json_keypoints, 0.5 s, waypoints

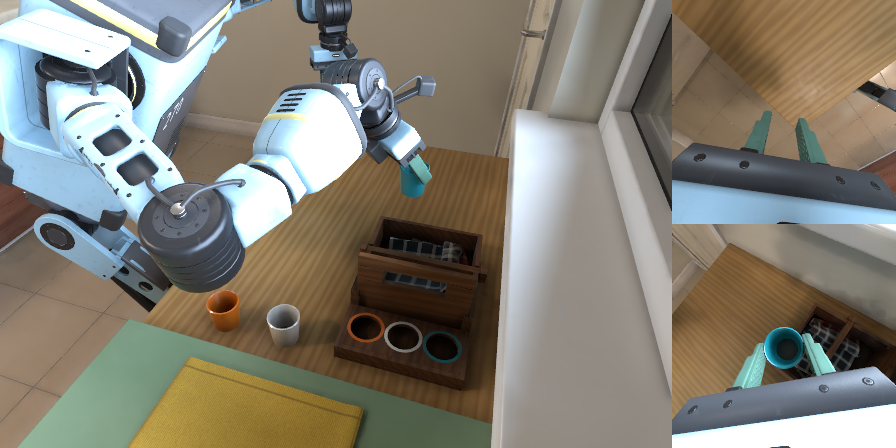R 575 -167 192, 49 31 -81, 54 -84 0, 51. L 396 292 131, 0 -1 -100, -94 -35 1, 35. Base. Camera 497 -852 605, -7 78 -62, 100 8 0
{"right": {"points": [516.0, -204.3, 289.1, 555.9, -137.0, 191.6, 593.9, -196.5, 191.6]}, "left": {"points": [396.9, 292.9, 251.2, 370.6, 282.0, 131.5, 422.1, 301.1, 131.0]}, "base": [0.0, 0.0, 0.000]}

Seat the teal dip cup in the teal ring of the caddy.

{"right": {"points": [533.4, -408.6, 304.3, 577.0, -346.6, 206.5, 609.2, -398.0, 207.1]}, "left": {"points": [397.0, 292.8, 251.2, 370.7, 282.0, 131.4, 422.1, 301.2, 131.0]}, "base": [0.1, 0.0, 0.000]}
